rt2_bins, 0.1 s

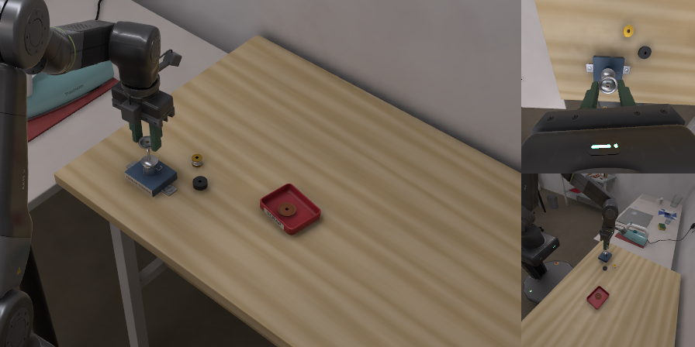R 571 107 109, 0 0 -100, 1 -100 0, 34. Camera -334 -731 1254, 59 38 -71, 55 -84 1

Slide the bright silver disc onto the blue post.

0 128 128 126 128 128 128 198
